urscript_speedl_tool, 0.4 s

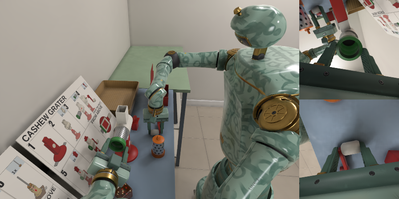R 22 596 666, 1 100 0, -100 1 -6, 46. L -115 458 436, 5 9 99, -85 -52 9, 57. Base. Camera 1436, -1 53 85, 100 1 0

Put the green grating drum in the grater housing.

speedl(in_tool([0.002, 0.000, -0.074, 0.00, 0.00, 0.00]), a=5) # right
rq_move(171) # right
speedl(in_tool([0.000, 0.000, 0.000, 0.00, 0.00, 0.00]), a=5) # left
rq_move(146) # left
set_base([0.000, 0.000, 0.000])
